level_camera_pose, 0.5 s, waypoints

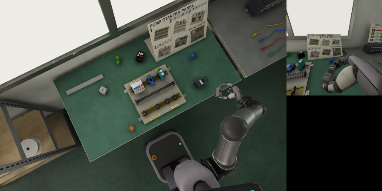R 437 954 183, -70 71 11, 15 0 99, 47, tips 12 8 104, 20 68 105, 5 67 105, -8 36 47. Base. Camera 1204, 0 99 16, 100 0 0
R609738296430571511515500599047t500500500i500500500m500500500r500500500 B500500500

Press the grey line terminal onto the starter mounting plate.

R561762294433570476466499594032t501522496i499488498m500488497
